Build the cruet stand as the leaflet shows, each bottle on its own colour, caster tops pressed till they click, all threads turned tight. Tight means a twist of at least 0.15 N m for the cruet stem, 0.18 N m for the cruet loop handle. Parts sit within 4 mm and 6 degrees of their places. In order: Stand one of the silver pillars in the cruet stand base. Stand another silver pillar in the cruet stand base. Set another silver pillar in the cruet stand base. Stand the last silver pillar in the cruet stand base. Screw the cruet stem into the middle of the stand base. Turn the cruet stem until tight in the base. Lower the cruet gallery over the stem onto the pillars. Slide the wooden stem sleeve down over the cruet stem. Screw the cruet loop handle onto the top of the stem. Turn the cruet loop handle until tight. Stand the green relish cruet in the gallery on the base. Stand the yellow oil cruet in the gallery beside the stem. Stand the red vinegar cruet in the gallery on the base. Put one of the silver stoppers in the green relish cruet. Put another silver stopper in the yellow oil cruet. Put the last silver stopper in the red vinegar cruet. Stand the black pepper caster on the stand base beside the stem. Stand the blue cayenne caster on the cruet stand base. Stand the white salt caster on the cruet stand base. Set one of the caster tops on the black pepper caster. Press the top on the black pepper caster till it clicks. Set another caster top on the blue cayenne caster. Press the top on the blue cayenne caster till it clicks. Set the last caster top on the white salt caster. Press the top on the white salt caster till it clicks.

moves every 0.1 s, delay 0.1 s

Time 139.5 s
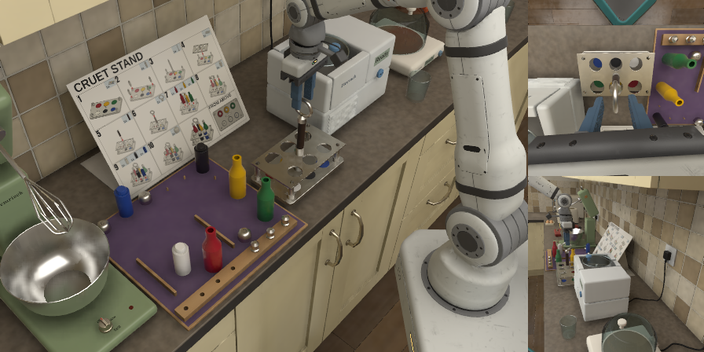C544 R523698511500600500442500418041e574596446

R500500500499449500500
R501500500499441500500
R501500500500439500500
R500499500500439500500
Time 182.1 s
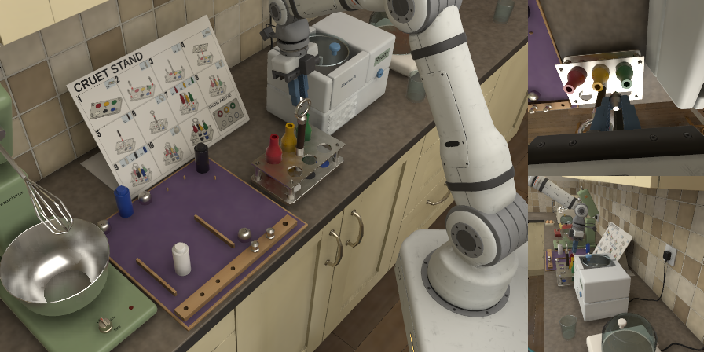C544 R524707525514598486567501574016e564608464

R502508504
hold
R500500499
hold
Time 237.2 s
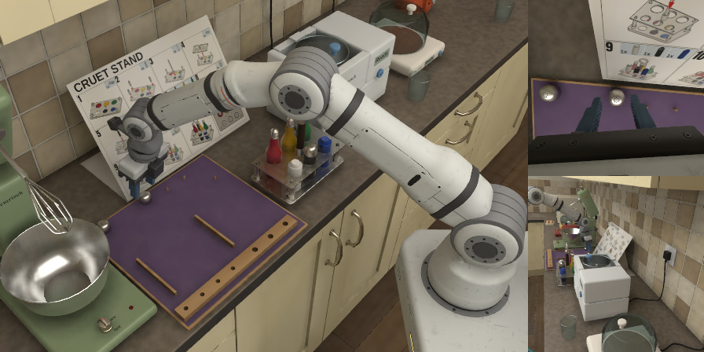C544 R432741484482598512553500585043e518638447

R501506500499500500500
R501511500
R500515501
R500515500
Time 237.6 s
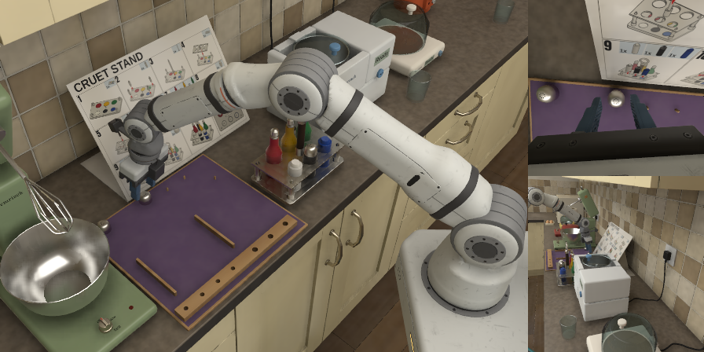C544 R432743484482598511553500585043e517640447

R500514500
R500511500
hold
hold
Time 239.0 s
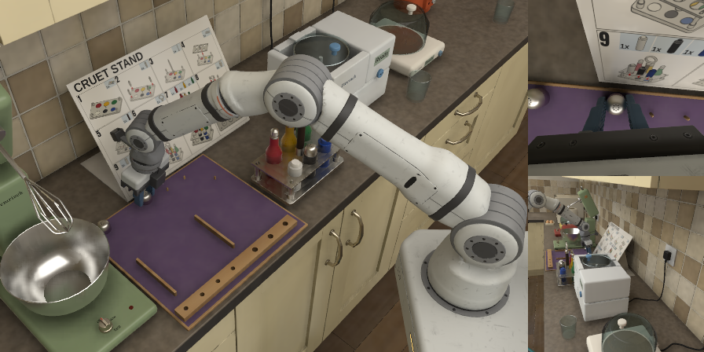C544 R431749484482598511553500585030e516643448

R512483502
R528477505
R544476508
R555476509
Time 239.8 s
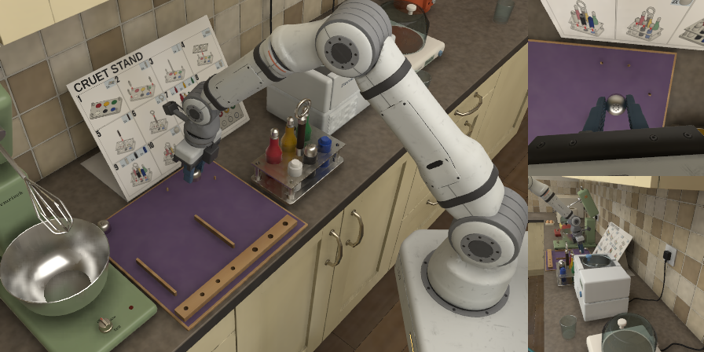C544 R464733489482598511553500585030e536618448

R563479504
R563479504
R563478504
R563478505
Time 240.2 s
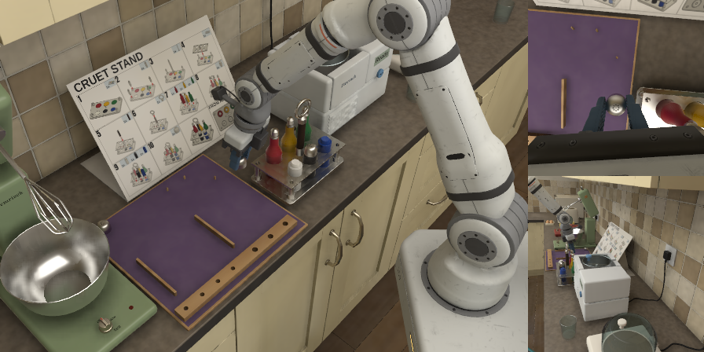C544 R490724491482598511553500585030e554604446

R562479506
R562478508499500499500
R561478511
R557480515
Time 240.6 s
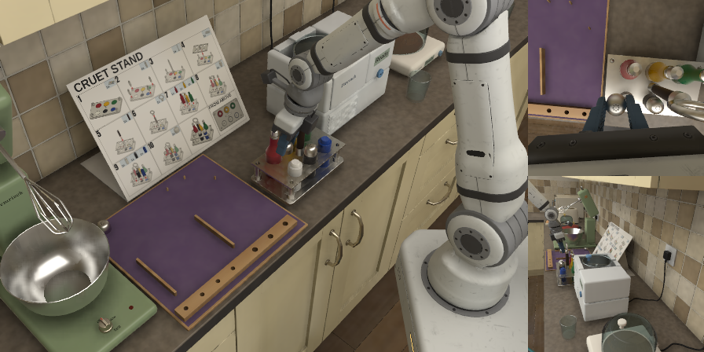C544 R516715494482598510553501585030e573595440

R552484519
R540493530
R529503540
R515520542
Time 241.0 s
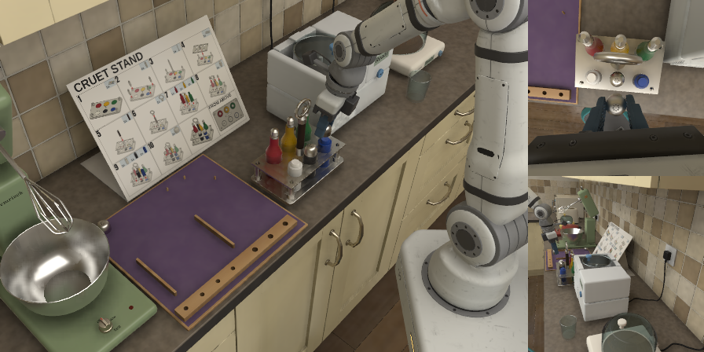C544 R536710504482598510553501585030e584591437

R505532535
R499533522
R498526511
R499514503
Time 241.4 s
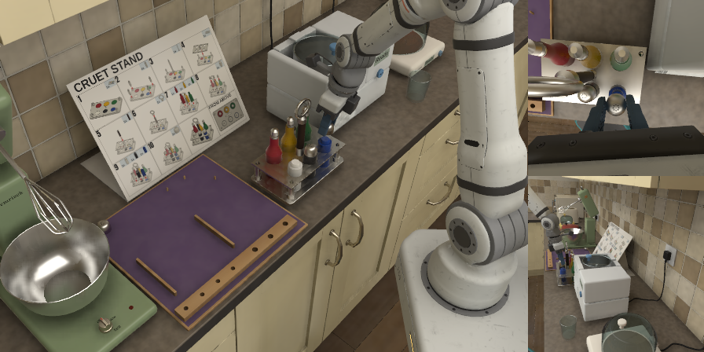C544 R538722517483598510553501585030e580597452

R499505500
hold
hold
R500505500
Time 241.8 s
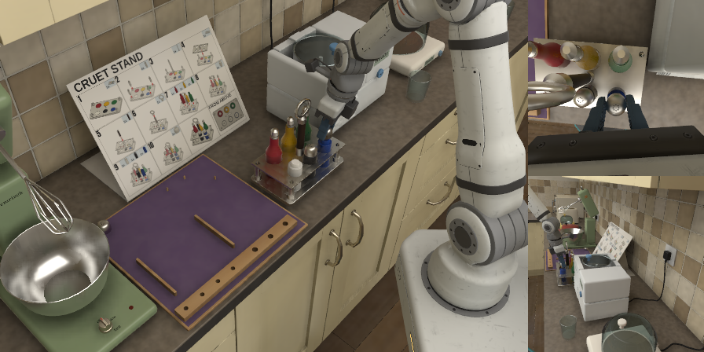C544 R538724517482598511553500585030e578598454

R500511500501500501500
R500512500
R500509500
R500505500
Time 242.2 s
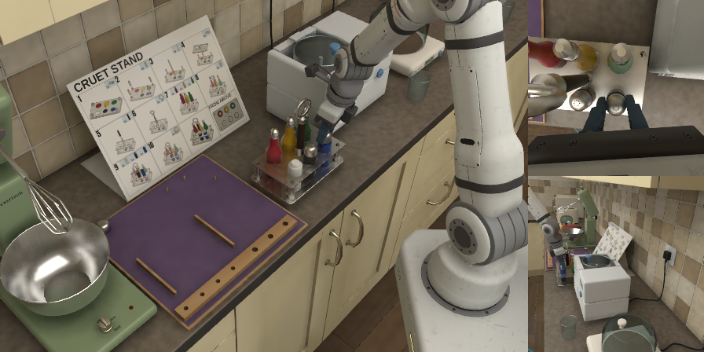C544 R538728517482598512553500585030e577599456

R500502500
hold
hold
R500500500500500500510
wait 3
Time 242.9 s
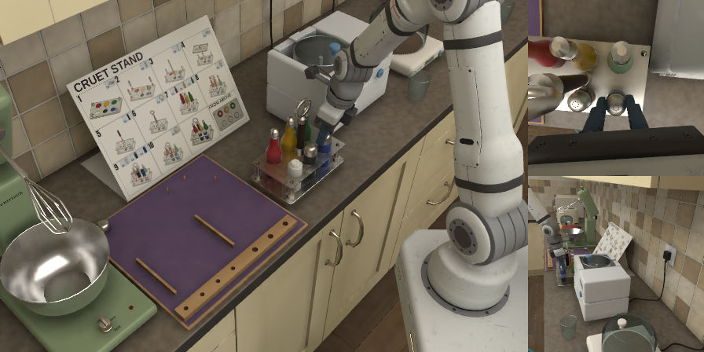C544 R538729517482598512553500585033e577600457

hold
hold
R500496500
R500490500
R499485501
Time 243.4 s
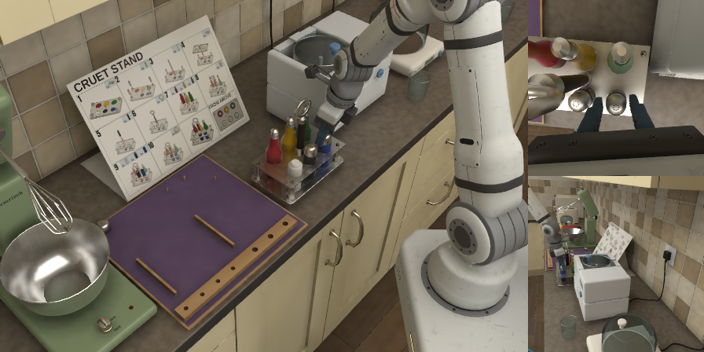C544 R538728517482598512553500585040e577600457

R497485502
R496489502
R498494501
hold
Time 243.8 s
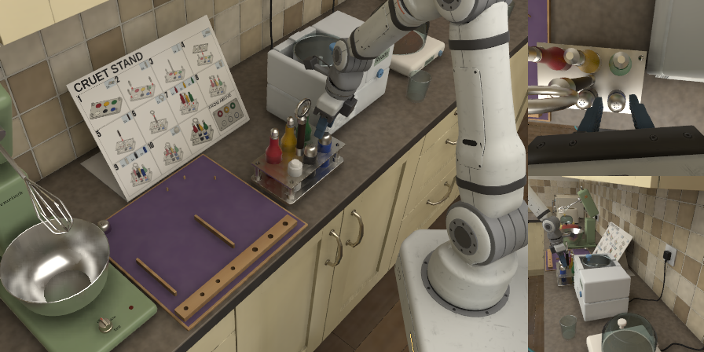C544 R537723518482598512553500585040e578598454

hold
hold
R500501500500500500469
R500500500
hold
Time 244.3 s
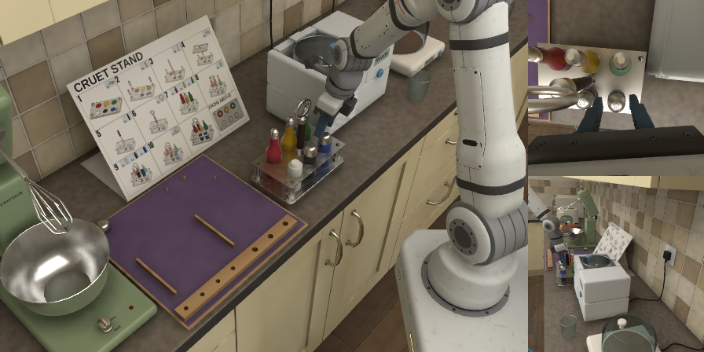C544 R537722518482598512553500585039e578598454

hold
hold
hold
hold
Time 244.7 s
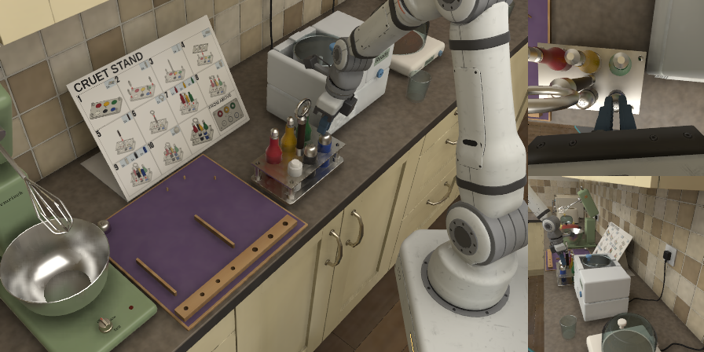C544 R537722518482598512553500585007e578598454

hold
R500502500
R500505500
R500507500
R500508500
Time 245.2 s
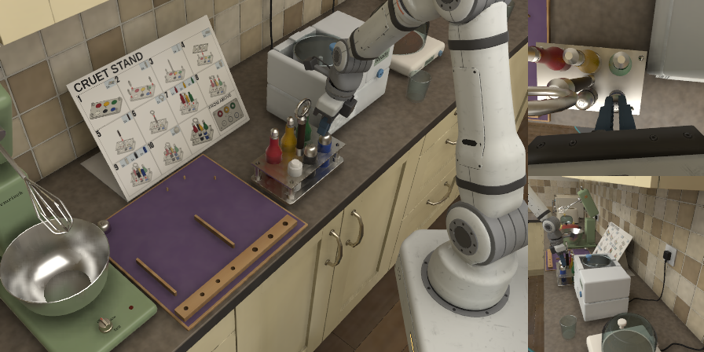C544 R537724518482598512553500585007e578598454

R500510500
R500512500
R499513500
hold
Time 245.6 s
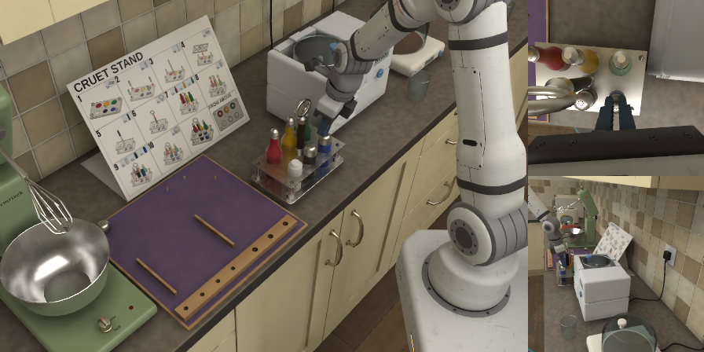C544 R537724518481597512553500585007e578599455

R499510500
R499506500
R500501500
R500496500
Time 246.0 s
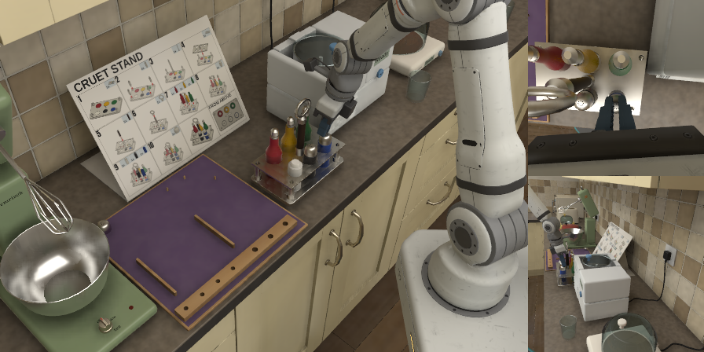C544 R537724518482598512553500585007e578599455

R500493500
hold
hold
hold
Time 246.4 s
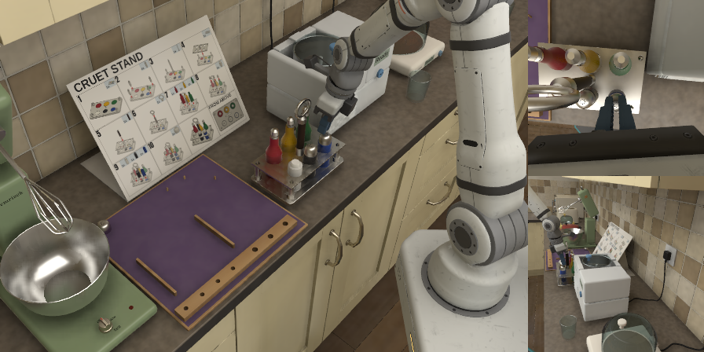C544 R537722518482598512553500585007e578598453

R495491494500499500536
R491482486500497500500
R485485468500494500500
R481496454500491500500
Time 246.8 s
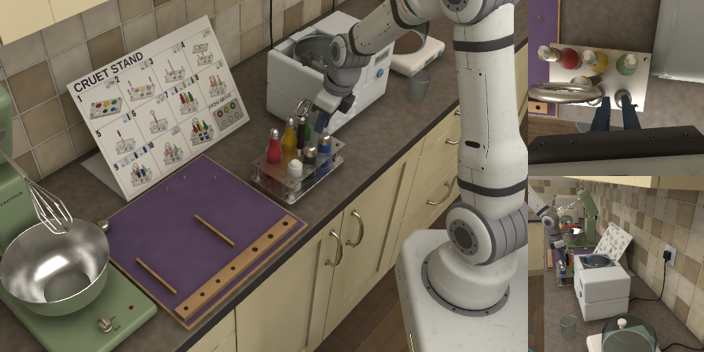C544 R534718514481598511551500586021e579596450

R475505449500490500500
R470509453500489500500
R458510463499487500500
R447511472499485500500
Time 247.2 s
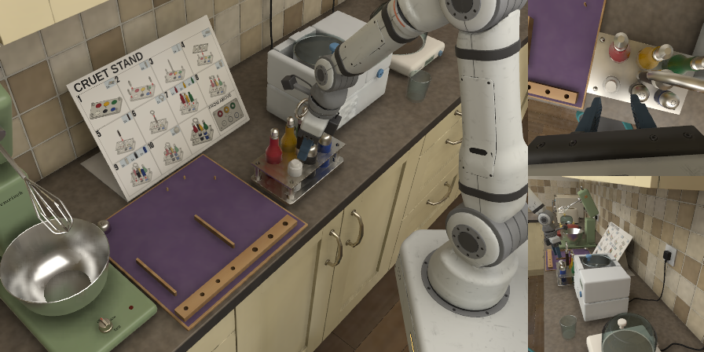C544 R523720493480598509537499593043e577594441

R438511478499484500500
R435511481500484500500
R433511483500483501500
R433511484499483501500
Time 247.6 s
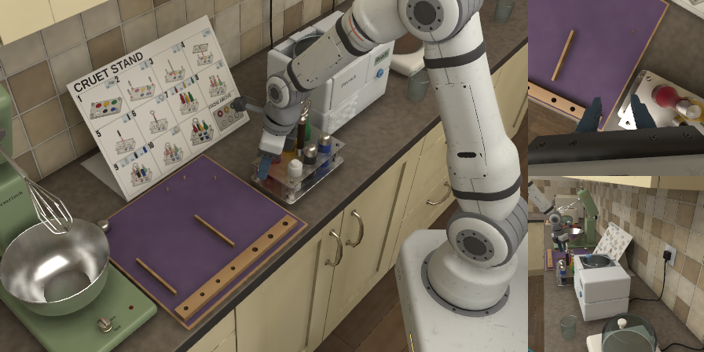C544 R498724484480598504515499599043e564598442

R432511485499484500500
R432510487500484500500
R432510487500484501500
R432510487500484501500
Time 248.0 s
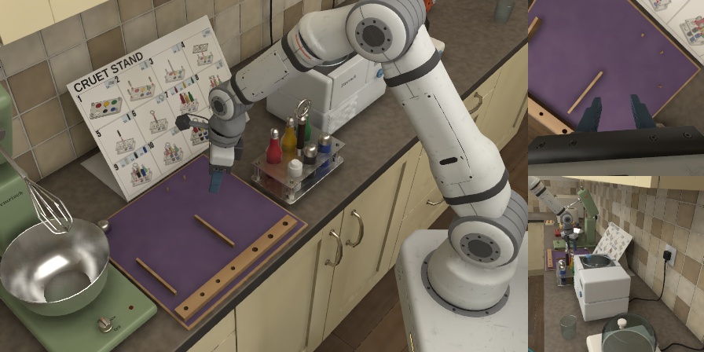C544 R470729477480598498492500600043e546608444

R432511487500485501500
R432511486500486501500
R433511485500486501500
R434511485500487501500
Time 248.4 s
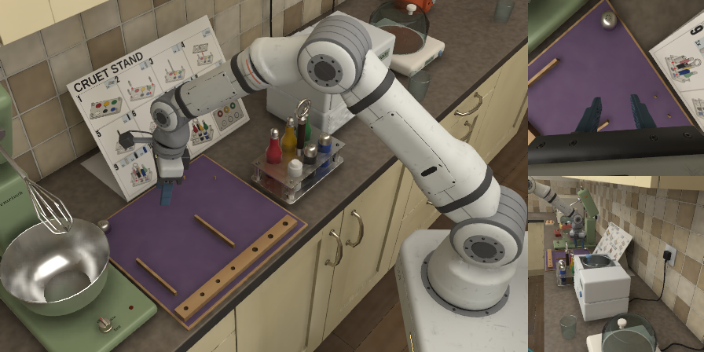C544 R442733470480598494471500596043e529623444

R436511483500489501500
R441511483500491501500
R455513486500493501500
R470514491500495501500
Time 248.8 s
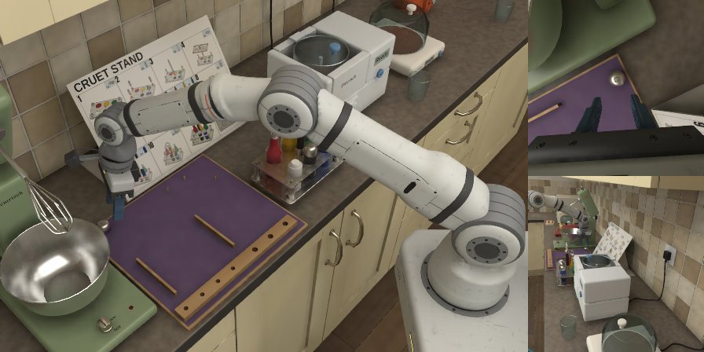C544 R417738462481598491456500590043e513644442

R485509496
hold
hold
hold
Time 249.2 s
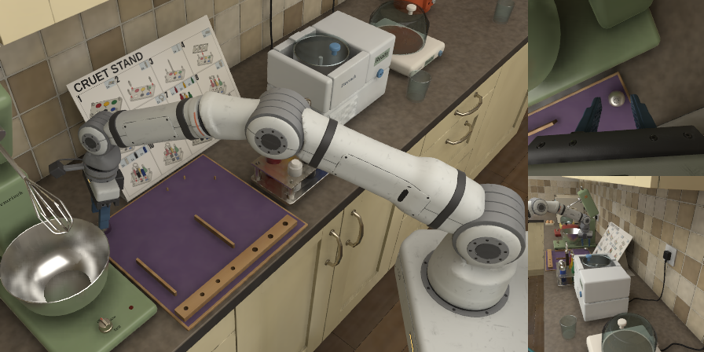C544 R412741460481598490453500588043e508655441

hold
hold
R500506500
R500512500499500500500
R500516500
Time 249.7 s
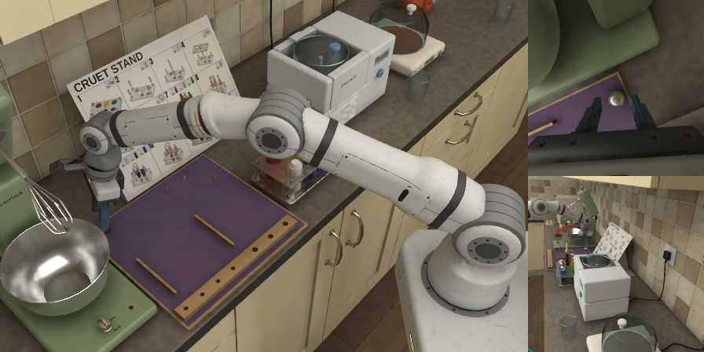C544 R412741461481598490453500589043e508655441

R500515500
R500513500
R500510500
R500506500
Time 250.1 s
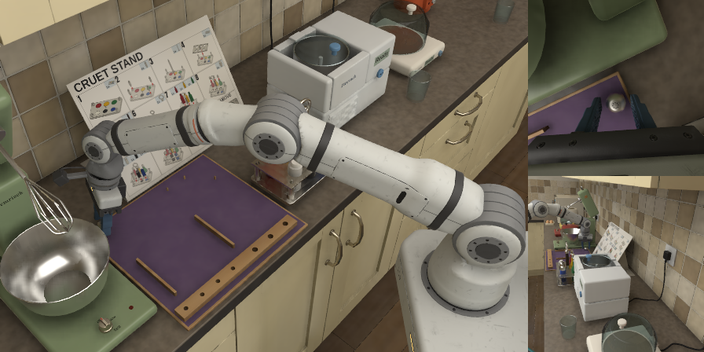C544 R412748461481598489453501588043e507659442

hold
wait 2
R500499500500500500476
hold
hold
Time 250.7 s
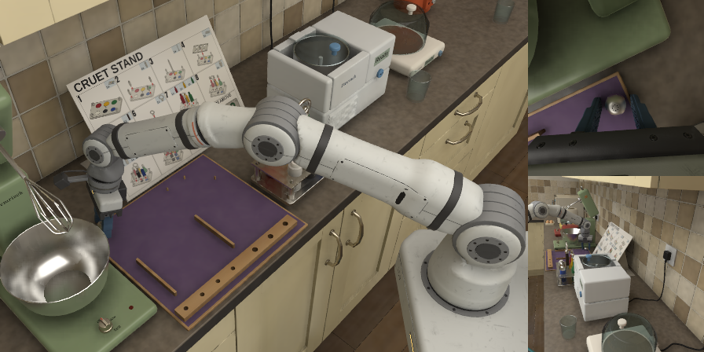C544 R412749461481598489453501588043e507660442

hold
hold
hold
R501499500
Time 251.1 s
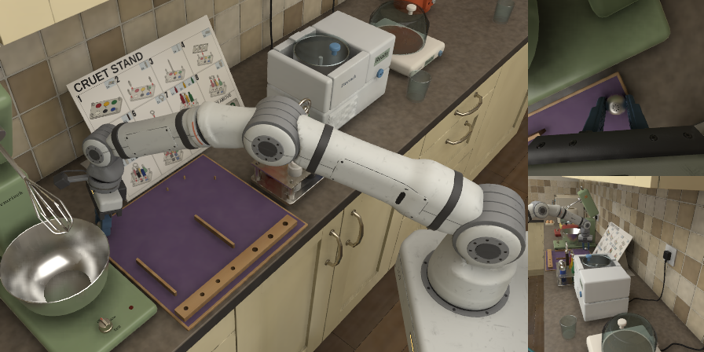C544 R412749461481598489453501588029e507660442

R506492502500501500500
R514484504500503500500
R531480509500507500500
R547482513500511500500
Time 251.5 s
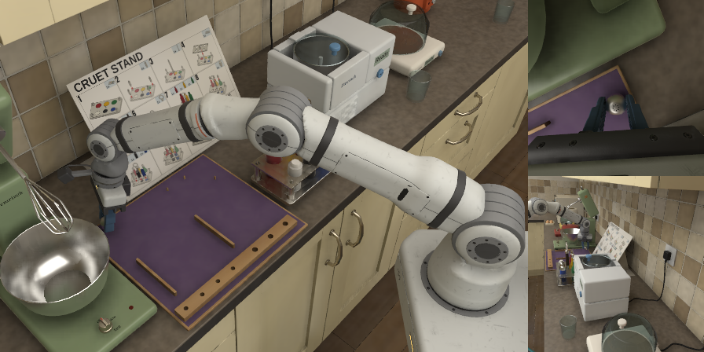C544 R415745462480598490456500590029e509655442

R559484516500515500500
R563486516500518499500
R565487516500520499500
R565487516500522499500
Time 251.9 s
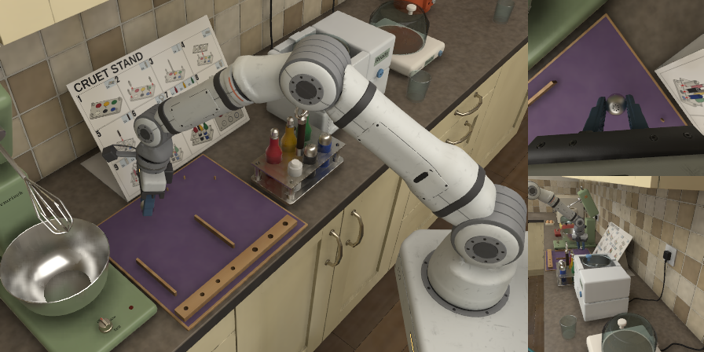C544 R439739469478598495478500598029e522631444

R565487516500523499500
R565487516500524499500
R565487516500524499500
R565487517500524499500
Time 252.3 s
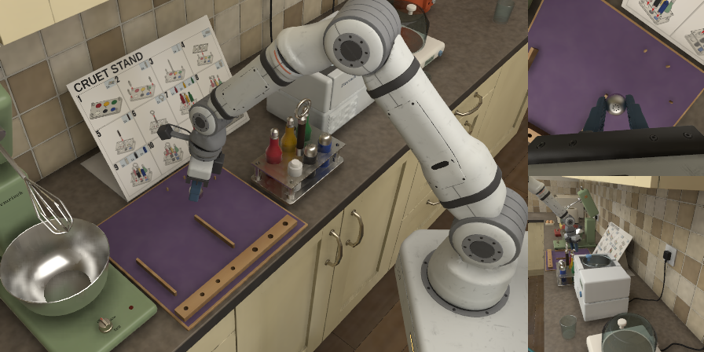C544 R466733476478598502511500599029e538614444

R565487517500524499500
R564487517500524499500
R564487518500522500500
R562487520500520500500
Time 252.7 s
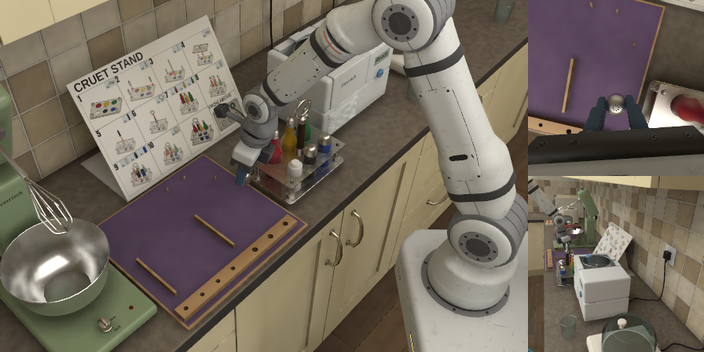C544 R493728483480598509544501590029e555603443

R555488523500518499500
R546490526500515499500
R534496523500511499500
R524502517500506499500
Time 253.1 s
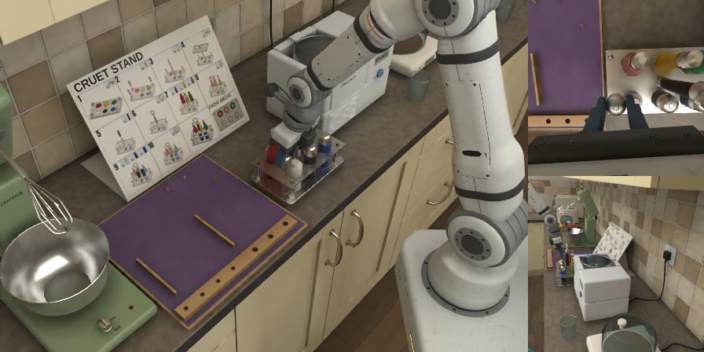C544 R515723493482597513564501577029e569596442

R512503509500503499500
hold
hold
R500500500
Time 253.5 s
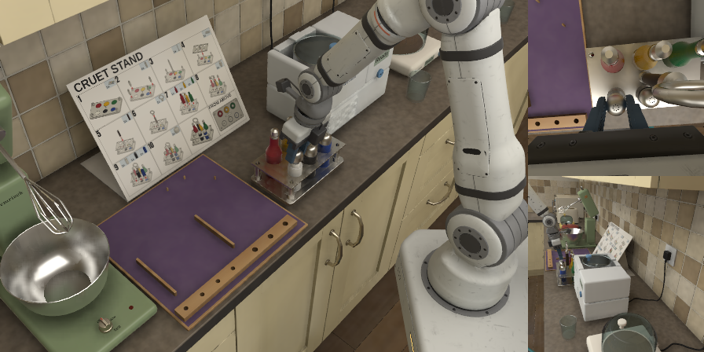C544 R519724496484598514567501574029e571596444

R500501500
R500506500
R500511500
R500512500
R500509500
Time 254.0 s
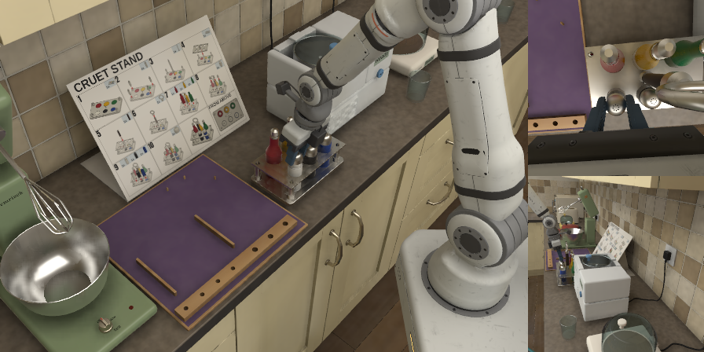C544 R519727496484598514567500574029e570597445

R500504500
hold
R500500500
hold
R500500500500500500510
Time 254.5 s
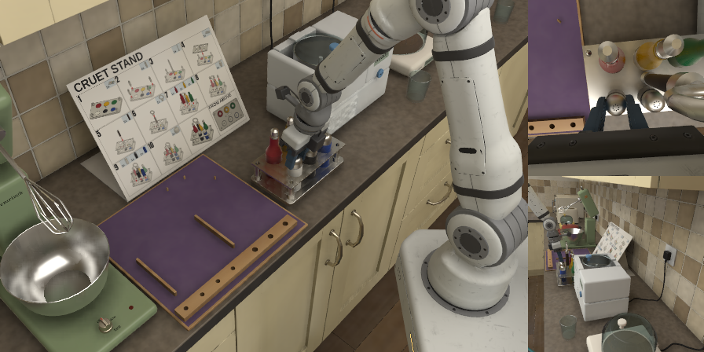C544 R519729496484598514567500574029e569598446

hold
hold
hold
R500499500
R500493500
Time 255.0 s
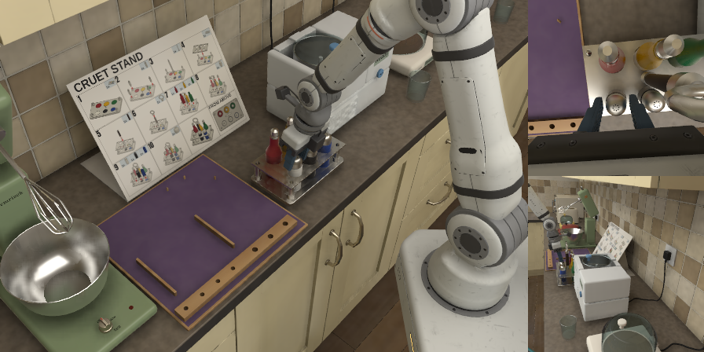C544 R519729496484598514567500574039e568598446

R499487500
R498484502
R496485503
R497491503
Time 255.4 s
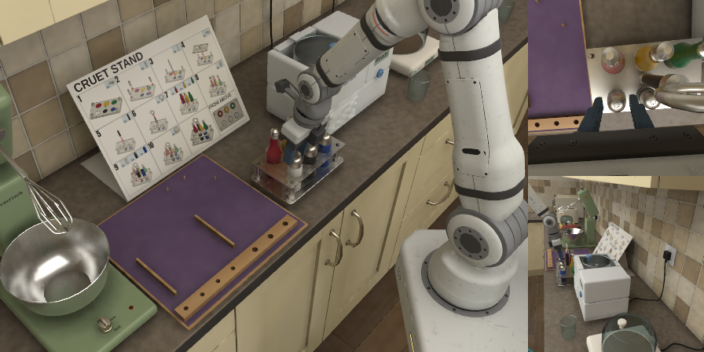C544 R519724497484598514567500574039e571596444

hold
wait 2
R500500500500500500470
hold
hold
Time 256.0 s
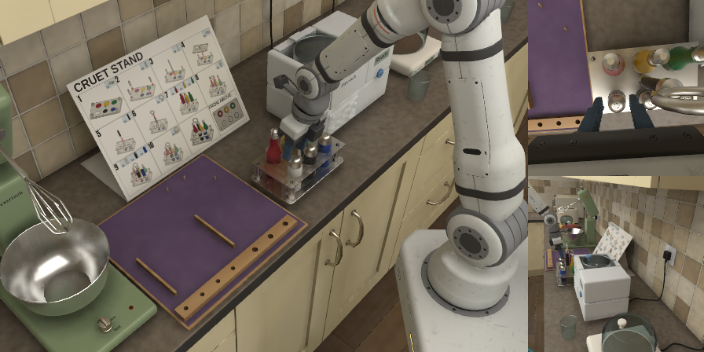C544 R518722497484598514567501574039e571596443

hold
hold
hold
hold
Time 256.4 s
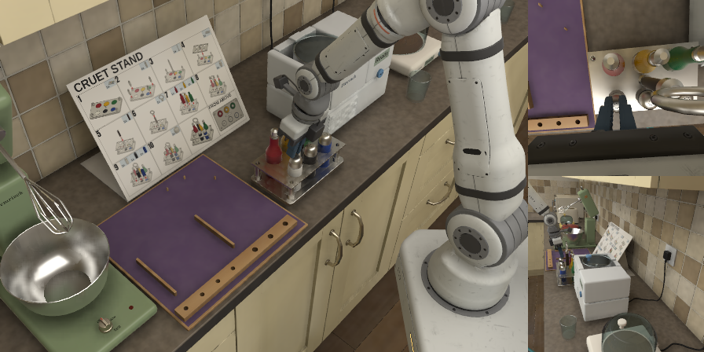C544 R518722497484598514567501574009e571596443

hold
R500502500
R500504500
R500507500
R500508500
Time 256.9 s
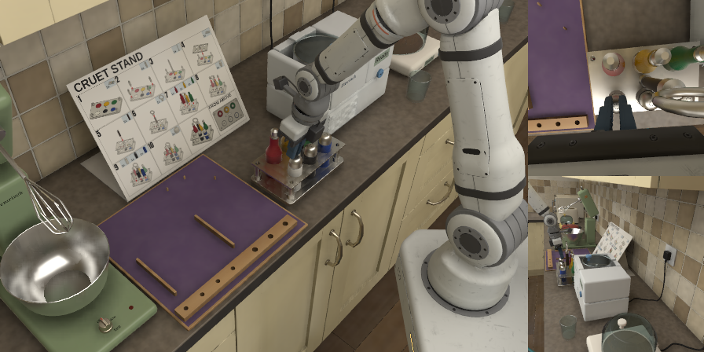C544 R518724497484598514567501574009e571596444

R501510499
R500513499
R500513499
hold
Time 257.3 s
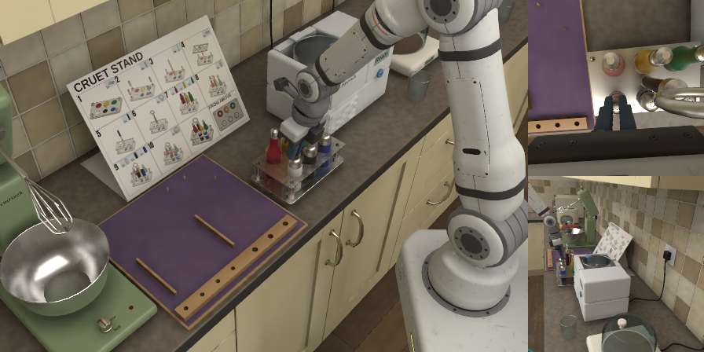C544 R518724497483597515567500574009e570597444

R500510500
R501506500
R501501500
R501496500
R500494500
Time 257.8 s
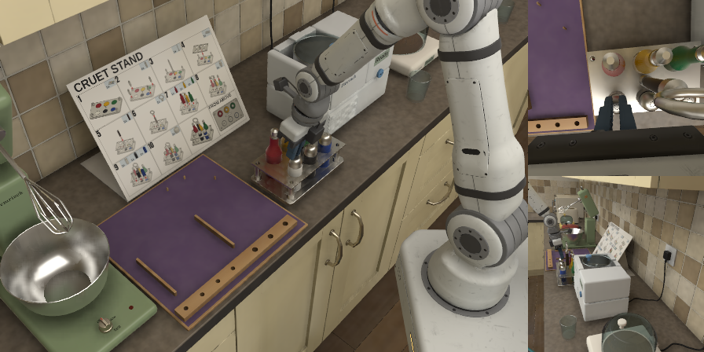C544 R518724497484598514567501574009e571597444

R500495500
R500498500
hold
hold
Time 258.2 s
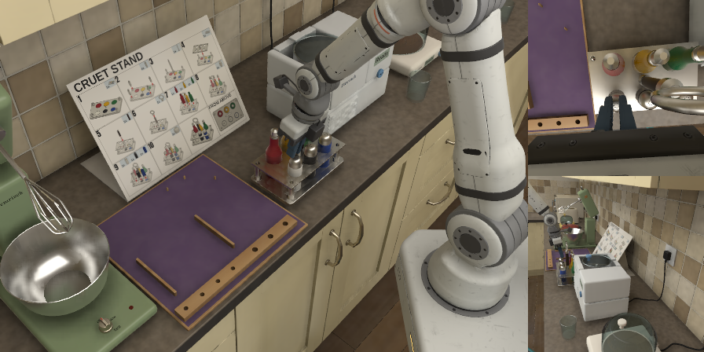C544 R518722497484598514567501574009e571596443

R500489499500500500540
R501477499500500500540
R506465495500500500540
R511461491500500499540
